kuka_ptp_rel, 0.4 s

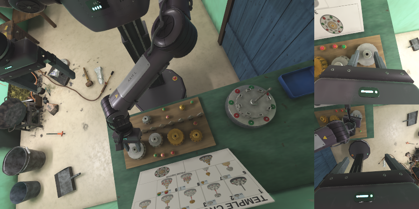R joints 159 45 -125 125 -81 46 159, 363 -201 456, 0 0 -100, 0 -100 0, 110. L joints 79 -10 -119 63 -47 -24 -31, 549 -130 77, 48 -12 -87, -26 -97 0, 45. Torso joints 871. Base. Camera 640 101 778, -35 -10 -93, 23 95 -19

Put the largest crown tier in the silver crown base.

L: PTP_REL {A1 -0.56, A2 -0.04, A3 0.16, A4 -0.56, A5 0.17, A6 -0.08, A7 -0.79}
